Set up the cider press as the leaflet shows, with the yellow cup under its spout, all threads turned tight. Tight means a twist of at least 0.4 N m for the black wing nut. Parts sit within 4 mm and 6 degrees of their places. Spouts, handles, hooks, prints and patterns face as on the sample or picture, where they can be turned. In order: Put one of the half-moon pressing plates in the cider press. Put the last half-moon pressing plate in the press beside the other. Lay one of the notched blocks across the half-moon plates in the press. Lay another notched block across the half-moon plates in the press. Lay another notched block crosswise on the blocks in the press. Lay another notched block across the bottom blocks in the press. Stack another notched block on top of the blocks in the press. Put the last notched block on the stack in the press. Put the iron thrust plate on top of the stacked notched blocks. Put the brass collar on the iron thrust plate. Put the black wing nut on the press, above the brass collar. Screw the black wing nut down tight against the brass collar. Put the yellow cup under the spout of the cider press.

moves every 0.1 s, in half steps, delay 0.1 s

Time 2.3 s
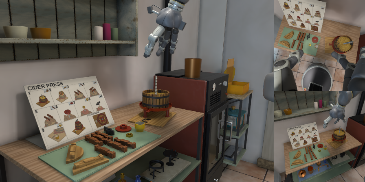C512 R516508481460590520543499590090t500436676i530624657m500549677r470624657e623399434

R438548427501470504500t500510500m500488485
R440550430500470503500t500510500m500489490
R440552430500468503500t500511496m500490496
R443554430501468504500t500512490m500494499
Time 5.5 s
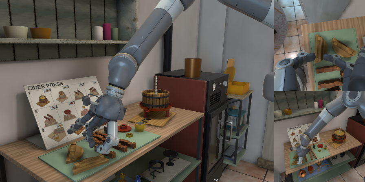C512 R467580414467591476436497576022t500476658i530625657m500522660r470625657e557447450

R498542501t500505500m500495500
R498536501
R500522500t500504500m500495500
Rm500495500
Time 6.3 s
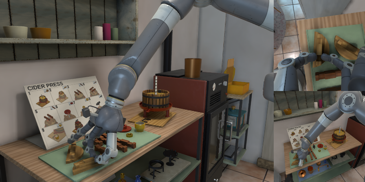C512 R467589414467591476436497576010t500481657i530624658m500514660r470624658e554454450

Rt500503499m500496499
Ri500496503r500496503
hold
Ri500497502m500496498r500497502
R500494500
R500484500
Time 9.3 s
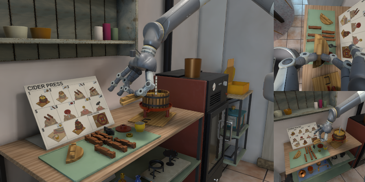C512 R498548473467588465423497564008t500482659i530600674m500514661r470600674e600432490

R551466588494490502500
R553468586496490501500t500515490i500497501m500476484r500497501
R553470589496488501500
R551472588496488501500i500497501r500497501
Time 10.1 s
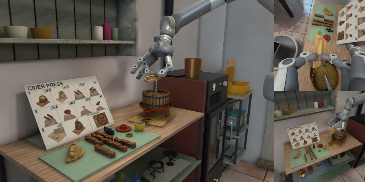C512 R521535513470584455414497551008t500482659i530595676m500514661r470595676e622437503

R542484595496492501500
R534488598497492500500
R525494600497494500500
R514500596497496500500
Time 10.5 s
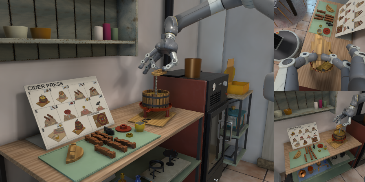C512 R530531535472583451411497546008t500482659i530595676m500514661r470595676e624445509

R503502590498496501500
R486500573
R473500555
R463504537502498499500
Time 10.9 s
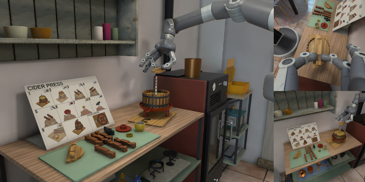C512 R530531553473582449410497544008t500482659i530595676m500514661r470595676e614460514

R456512522
R454524508
R458544488
R468560475
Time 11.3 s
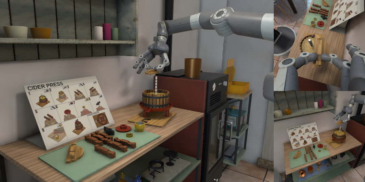C512 R521535557474582449410498543008t500482659i530595676m500514661r470595676e598475512

R480568464
R492568462
R507560465e548484517
R511544472
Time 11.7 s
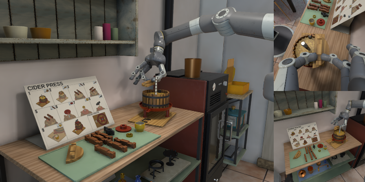C512 R518550550474582449410498543008t500482659i530595676m500514661r470595676e601475514

R507520486
hold
Rt500515491m500477485
Rt500511493i500497501m500482489r500497501
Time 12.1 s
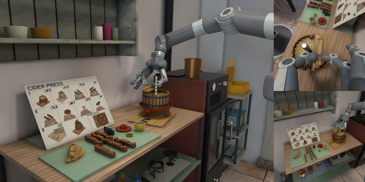C512 R519554547474582450410498543008t500482659i530595676m500514661r470595676e606473515

R503500500t500508495i500496502m500488493r500496502
R508502501499500498500i500498501r500498501
R511506501
R508510501499500498500i500502499r500502499
R504510499
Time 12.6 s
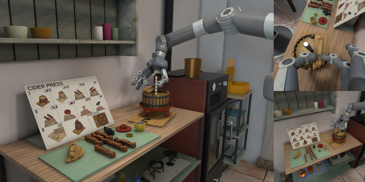C512 R520555547474582449410498543008t500482659i530592677m500514661r470592677e607473516

R502510499t500509495m500486492
R500514500t500510493m500484490
R500520500t500512493i500501500m500482489r500501500
R500522500t500513492m500479487
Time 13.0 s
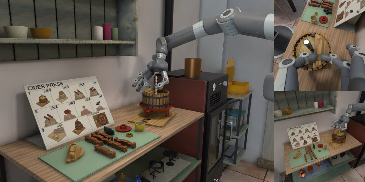C512 R521558547475582449410499543008t500482659i530594676m500514661r470594676e607475516

R500512500t500515491m500477485
Rt500515490
R500504500m500476484
hold
Rt500509495m500485492
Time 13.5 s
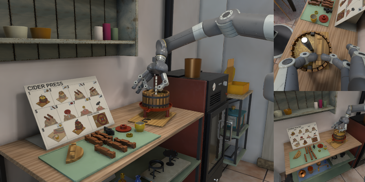C512 R521560547475582449410499543008t500482658i530595676m500514661r470595676e606476516

Rt500502499m500497499
R498504501t500499500m500501500
R498502501t500497500m500503500
R498502501t500496500m500505500
R498500501t500495500m500505500
R498498501t500496500
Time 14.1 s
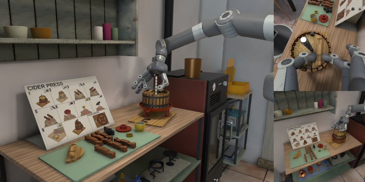C512 R520560547475582449410499543015t500479658i530595676m500517661r470595676e606477516

R498498501t500498500
R498492501t500501500i500511494r500511494
R500474506i500519490r500519490
R505456509500502500500t500499500i500520488m500503500r500520488
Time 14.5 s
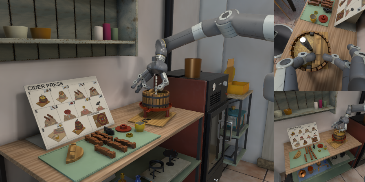C512 R520559548475582449410499543019t500477658i530600674m500519661r470600674e605477516

R512448511500504500500i500515489r500515489
R521448509502510499500i500510491r500510491
R530448501503520497500i500511490r500511490
R532446488503528497500i500511491m500500499r500511491
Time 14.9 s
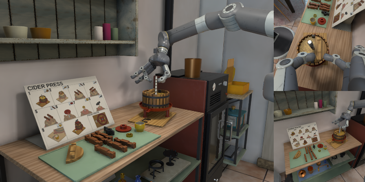C512 R523548550472583451413499549023t500476658i530616665m500522661r470616665e609469515

R528444474505534496500e582406482
R515446459506536495500i500505496r500505496
R502454443506536495500i500503497r500503497
R490466430505536496500
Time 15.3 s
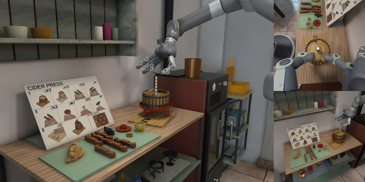C512 R528536543463586464428499570022t500476658i530624658m500522660r470624658e625449511

R478476419503536495500i500501499r500501499
R469486411503536495500
R461496405503536495500
R458504402503538495500
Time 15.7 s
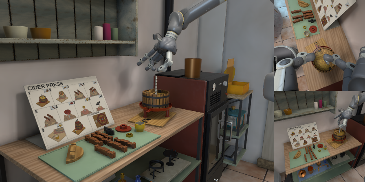C512 R522532525458588478451499587023t500476658i530625657m500522660r470625657e629430499

R454508403502536493500
R451512405500536494500
R450516411502536496500
R455518417502534496500e444476437
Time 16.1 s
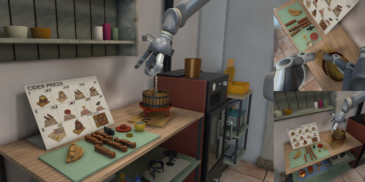C512 R512534504458590491477499597023t500476658i530625657m500522660r470625657e619418483

R459518427502528496500e447486448
R459518437502526496500
R461518442500524497500
R463520442500524497500
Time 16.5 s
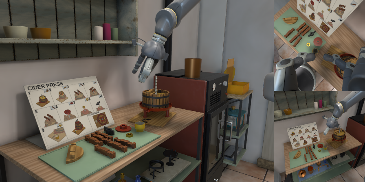C512 R502538489460591501499499600023t500476658i530625657m500522660r470625657e606414470

R464520446500524497500
R462520446500524497500
R460522444502524496500
R460524444502526496500
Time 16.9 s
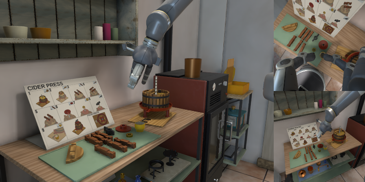C512 R494543477462592507517499599023t500476658i530625657m500522660r470625657e594414457

R459524443500526497500
R455528441500528497500
R451532437500530497500
R445536429500532497500e439540429
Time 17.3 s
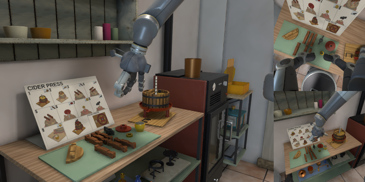C512 R484549464467593514538499593023t500476658i530625657m500522660r470625657e581418443

R439538426500534497500
R436540426500536497500
R435542424499538498500
R437542430499538498500
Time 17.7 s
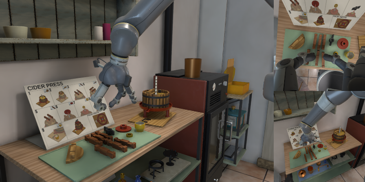C512 R471558448475594522561498579023t500476658i530625657m500522660r470625657e567429427

R441540434500536500500
R445536442500536500500
R450532448499536498500
R458528460497536500500
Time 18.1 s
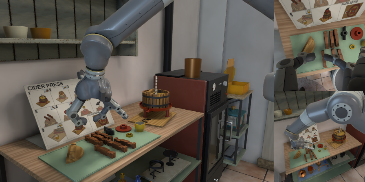C512 R458566434483595527581498558023t500476658i530625657m500522660r470625657e555447413

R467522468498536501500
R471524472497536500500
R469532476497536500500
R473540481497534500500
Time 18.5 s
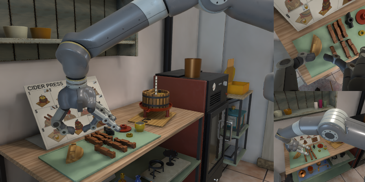C512 R451572426492595529595498532023t500476658i530625657m500522660r470625657e548466408

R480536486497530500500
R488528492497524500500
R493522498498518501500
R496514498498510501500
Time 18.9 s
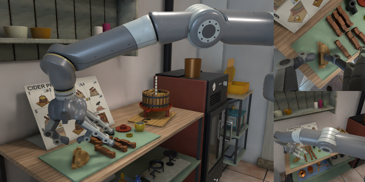C512 R447580424500596528600497509023t500476658i530625657m500522660r470625657e543490411

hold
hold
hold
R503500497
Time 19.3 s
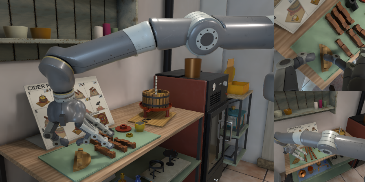C512 R447581423500596528600498508023t500476658i530625657m500522660r470625657e543492411

R514504483504494502500
R528506465508486501500
R538508455511484501500
R536516459511484501500t500502499m500499500
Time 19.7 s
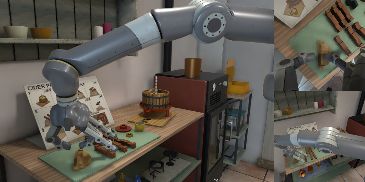C512 R451582418497595532599498515023t500476658i530625657m500522660r470625657e545484405

R525528471507488502500t500505499m500495500
R511538488503496500500t500505500
R502532499t500504500m500495500
Rt500503500m500495500
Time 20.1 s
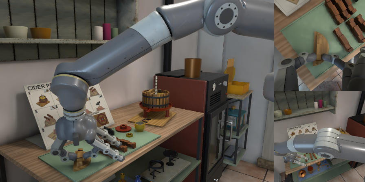C512 R455589413495593536598497521015t500480658i530625657m500518660r470625657e548480397

Rt500498500m500495500
R501500502t500501498i500498502m500494497r500498502
Rt500507495i500494505m500487492r500494505
Rt500513492i500493506m500481487r500493506
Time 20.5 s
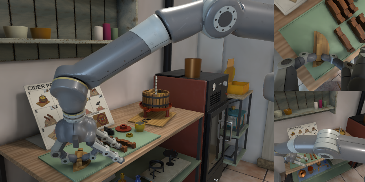C512 R455589413495593535598498521011t500480657i530624658m500514660r470624658e547481397

Rt500513493i500493506r500493506
Rt500512494i500492506m500482490r500492506
Rt500509497i500492506m500487494r500492506
Rt500506498i500492506m500491496r500492506
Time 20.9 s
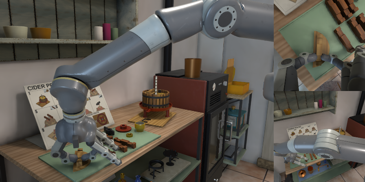C512 R455589413495593535598498521009t500481657i530614666m500514659r470614666e547482397

R500494500i500492505r500492505
R500488500t500507496i500494504m500489494
R500476500t500506497i500497502m500490495r500498501
R501464502t500505497i500499501m500492495r500498501e504470505
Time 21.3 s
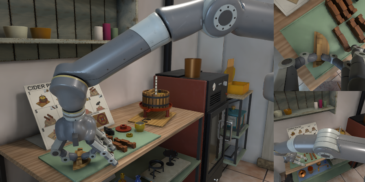C512 R455588413495593535598497521009t500482657i530607671m500514660r470605672e547481397

R500456500t500506497i500501499m500491495e507466505
R500456500t500507497i500503497m500489495r500499500e507470502
R502470499i500505496
Ri500500499m500488494
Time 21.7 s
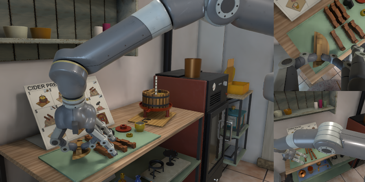C512 R455579413494593535598498521009t500482658i530608670m500514660r470604672e549474398

R500498500t500508496i500497502m500487493r500502499
Rt500509496m500486493
R501498502t500509495m500486492
R516494515501504502500t500510495m500485492
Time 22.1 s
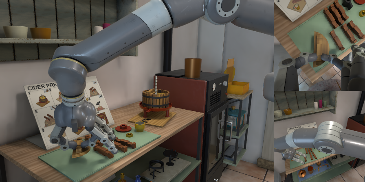C512 R455578413495593535598497521009t500482658i530607670m500514660r470606671e549473398

R536486535503510500500i500498501m500484491r500499500
R552478555506514500500t500511494m500483490r500498501
R561476569506516500500e525442484
R565476576506514500500t500512493i500498501m500482489r500498501e529452470
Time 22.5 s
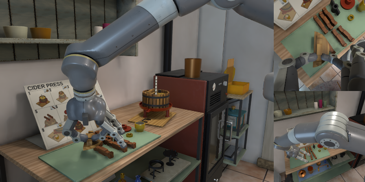C512 R464575423497592538599498513009t500482658i530604672m500514660r470605671e551464397

R564474577507514499500e530464464
R563474580507514499500t500513493i500497501m500480488r500497502e525474465
R563476580504512499500e524482466
R562476581504512499500t500513492i500497501m500479487r500497502e520486475
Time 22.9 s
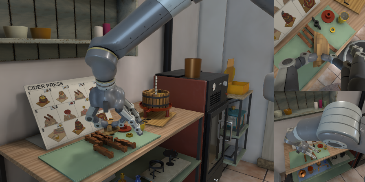C512 R478570440501591542600498503009t500482658i530602673m500514661r470602673e558455390

R559474581506512498500e515480493
R559476581506512498500t500514491i500497502m500477485r500498501e510482497
R559476581504512499500e508484501
R559476581503512500500t500515491i500497502m500476485r500498501
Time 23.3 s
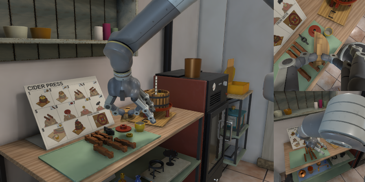C512 R492564459505589544600498494009t500482658i530599674m500515661r470600674e562450388

R559476584502512499500i500497501r500497501
R556476587502512499500
R556478587502512499500i500498501m500476484r500497501
R554478585502514499500
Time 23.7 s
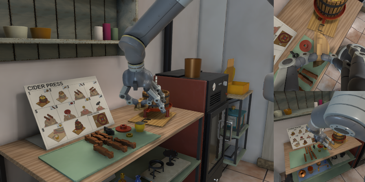C512 R505559477509589545599498485009t500482658i530595676m500514661r470597675e563445393

R554480585500514500500
R536486561500508500500
R516492525
hold
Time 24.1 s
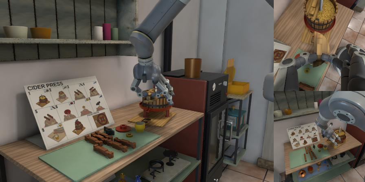C512 R514556493512589543597498477009t500482658i530595676m500514661r470596676e562441401

R497500497
R498500501
R509494516500504500500
R523488536497508500500
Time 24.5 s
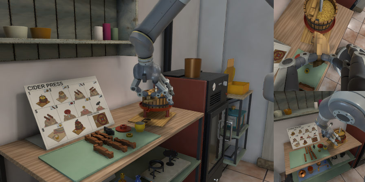C512 R514556493513589544597498477009t500482658i530595676m500514661r470596676e562441401

R534488558496510501500
R541488573496510501500
R544490579497512500500
R543492581500512500500e491496557
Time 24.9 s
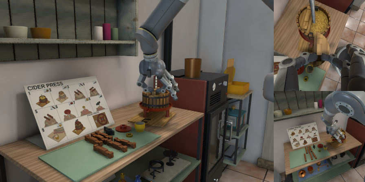C512 R524553509516590540595497468009t500482658i530595676m500514661r470596676e561438413

R539494582500514500500e491500560
R533492582498514501500
R526496573498512501500
R517500557498510501500
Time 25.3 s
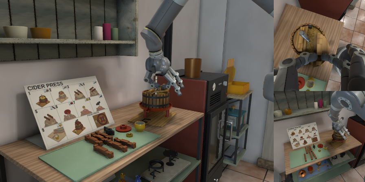C512 R530552524519591537592497460009t500482658i530595676m500514661r470596676e560439423

R500510537498506501500
R484520521
R482518510
hold
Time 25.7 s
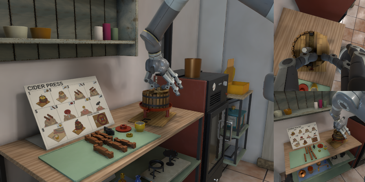C512 R530555532520591535590497456009t500482658i530595676m500514661r470596676e557443431

hold
hold
R498506501
R500512503
